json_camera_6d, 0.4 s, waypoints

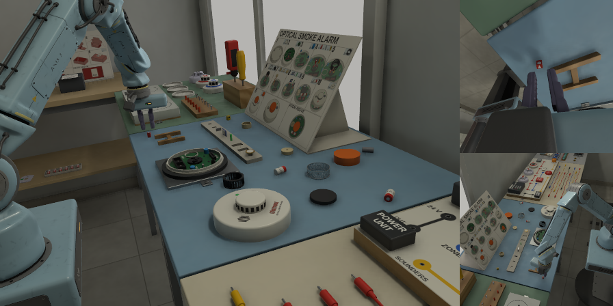R -258 -85 1166, 10 92 38, 99 -14 7, 17. Base. Camera 384, -9 -92 -38
{"arm": {"position": [-0.258, -0.085, 1.166], "rotation": [-0.116, -0.368, 0.922, 0.988, -0.137, 0.070], "gripper": 0.017}, "base": [0.000, 0.000, 0.000]}

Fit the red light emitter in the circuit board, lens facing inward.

{"arm": {"position": [-0.255, -0.066, 1.179], "rotation": [-0.063, -0.381, 0.922, 0.994, -0.109, 0.022], "gripper": 0.017}, "base": [0.000, 0.000, 0.000]}
